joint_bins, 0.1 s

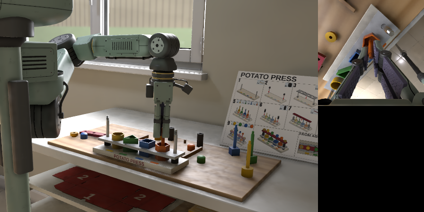R joints -49 111 70 127 62 93 -36, 549 -123 916, 0 0 -100, -72 -69 0, 9. Torso joints 573. Base. Camera -202 -748 1184, 75 63 -19, 65 -76 3

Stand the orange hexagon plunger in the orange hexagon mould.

128 128 128 128 128 128 128 42 128 128 128 128
